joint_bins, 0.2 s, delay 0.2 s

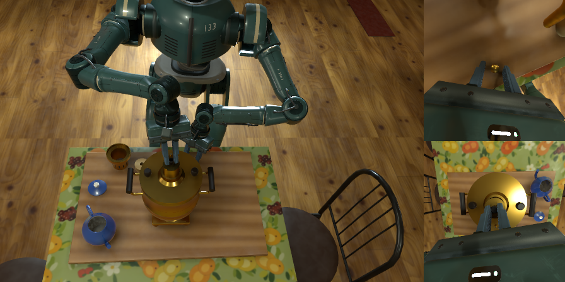R joints 93 15 -73 79 -105 93 42, 566 -22 320, 33 11 -94, 32 -95 1, 15. L joints 64 30 -98 118 -135 74 64, 361 34 33, 25 -16 -95, -51 -86 1, 38. Torso joints 375. Base. Camera 1142 31 1152, -61 5 -79, -3 100 9

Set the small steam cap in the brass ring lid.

128 128 128 128 128 128 128 153 128 128 128 128 128 128 128 0 128 128 128 128
